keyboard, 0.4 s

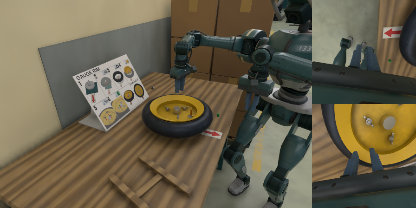R 109 427 933, -3 100 2, -67 0 -74, 27. L 361 400 687, 0 100 1, -71 -1 71, 14. Base. Camera 584, -1 48 88, 100 2 0

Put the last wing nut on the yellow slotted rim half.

R> a35 f8 w89 i2 e7 j3
